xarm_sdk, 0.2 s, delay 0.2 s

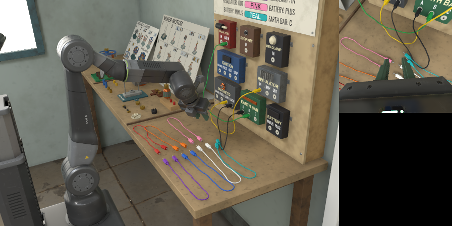R 564 11 935, 51 33 -79, 54 -84 0, 29. Base. Camera -46 -1096 1541, 36 83 -42, 91 -42 -6
arm.set_servo_cartesian([563.7, 11.0, 934.8, -179.8, -37.4, 32.5])
arm.set_gripper_position(223)
base.move(0.0, 0.0, 0.0)

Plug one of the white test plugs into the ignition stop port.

arm.set_servo_cartesian([556.2, -8.4, 902.4, -179.9, -39.8, 56.2])
base.move(-0.1, 0.0, 0.0)
